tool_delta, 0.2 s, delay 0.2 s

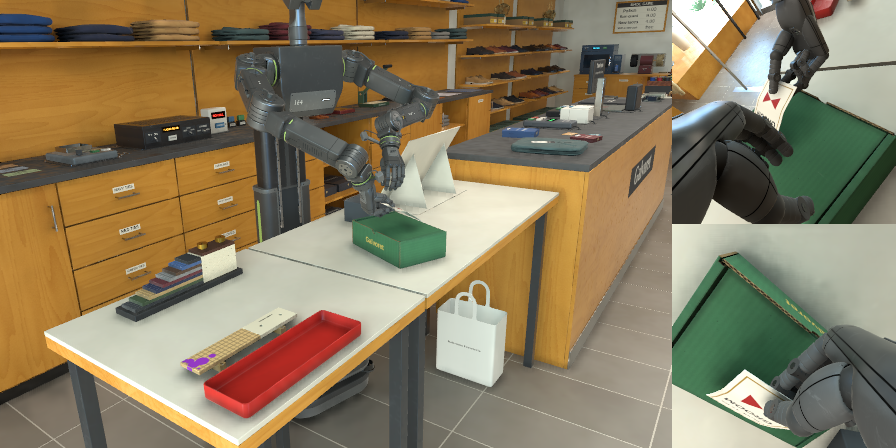R 143 429 1474, 80 35 49, -38 92 -4, 0, tips 13 32 104, 19 39 105, 5 41 103, -9 36 47, -18 35 43. L 141 398 1621, -15 99 0, -21 -3 98, 38, tips 13 -14 104, 18 -64 105, 3 -65 105, -11 -65 102, -23 -67 91. Base. Camera 1372, -1 31 95, 100 3 0

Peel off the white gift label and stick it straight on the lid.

R500500500t503512496i498493497m500496498r500499500l500500500 L502483537505483494499t500500500i500500500m500500500r500500500l500500500 B500500500
